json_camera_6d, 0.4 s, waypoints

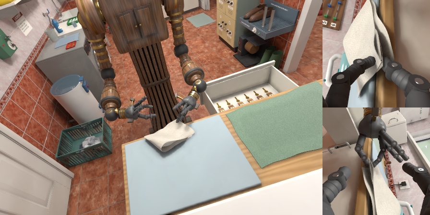R -52 21 964, 98 -8 -16, -18 -51 -84, 78, tips 0 -49 145, 23 103 129, 0 48 147, -23 103 129. L 90 66 928, -54 80 -27, 15 41 90, 4, tips 0 14 146, 23 -103 129, 0 -8 148, -23 -101 131. Camera 934, -23 -67 -71
{"right": {"position": [-0.052, 0.021, 0.964], "rotation": [0.014, -0.857, 0.515, -0.184, -0.509, -0.841], "gripper": 0.078, "thumb": [0.000, -0.049, 0.145], "index": [0.023, 0.103, 0.129], "middle": [0.000, 0.048, 0.147], "ring": [-0.023, 0.103, 0.129]}, "left": {"position": [0.090, 0.066, 0.928], "rotation": [-0.830, -0.447, 0.334, 0.145, 0.405, 0.903], "gripper": 0.004, "thumb": [0.000, 0.014, 0.146], "index": [0.023, -0.103, 0.129], "middle": [0.000, -0.008, 0.148], "ring": [-0.023, -0.101, 0.131]}}

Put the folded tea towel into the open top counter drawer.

{"right": {"position": [-0.052, 0.021, 0.964], "rotation": [0.014, -0.857, 0.515, -0.185, -0.508, -0.841], "gripper": 0.079, "thumb": [0.000, -0.048, 0.145], "index": [0.023, 0.102, 0.130], "middle": [0.000, 0.048, 0.147], "ring": [-0.023, 0.103, 0.129]}, "left": {"position": [0.081, 0.065, 0.924], "rotation": [-0.830, -0.447, 0.334, 0.146, 0.404, 0.903], "gripper": 0.000, "thumb": [0.000, 0.003, 0.141], "index": [0.023, -0.097, 0.134], "middle": [0.000, 0.009, 0.141], "ring": [-0.023, -0.099, 0.132]}}
